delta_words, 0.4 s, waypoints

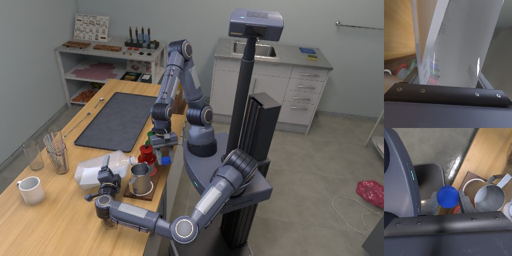R -67 816 916, 10 97 -24, -93 0 -37, 43. L -299 843 894, -12 0 99, -33 -94 -4, 89. Base. Camera 992, 3 57 82, 100 -6 0

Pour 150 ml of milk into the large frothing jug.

R right 0 tipaway 0 close 4 L away 1 tipleft 1 close 3 B500500500
